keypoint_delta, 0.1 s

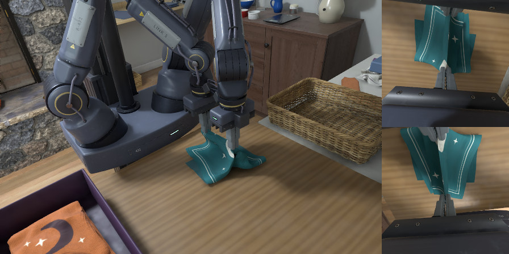R -1 476 701, 0 100 0, -83 0 -56, 2. L 69 468 602, 0 100 0, 82 0 57, 2. Base. Camera 558, -6 55 83, 100 10 0

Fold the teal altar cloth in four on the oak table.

R500513500497499498504499503 L500511499503499503496499498
